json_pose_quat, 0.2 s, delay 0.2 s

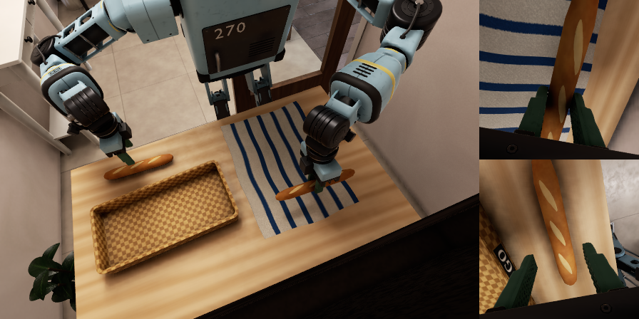R 277 -448 103, 1 1 -100, -100 3 0, 56. L 559 26 95, 20 -1 -98, 98 -1 20, 28. Base. Camera 769 -212 736, -48 10 -87, 32 95 -7
{"right": {"position": [0.277, -0.448, 0.103], "rotation": [0.005, -0.698, 0.716, 0.001], "gripper": 0.056}, "left": {"position": [0.559, 0.026, 0.095], "rotation": [0.073, 0.707, 0.701, 0.066], "gripper": 0.028}, "base": [0.000, 0.000, 0.000]}

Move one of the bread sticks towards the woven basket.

{"right": {"position": [0.278, -0.448, 0.103]}, "left": {"position": [0.511, -0.009, 0.051], "rotation": [0.069, 0.702, 0.706, 0.065], "gripper": 0.025}}
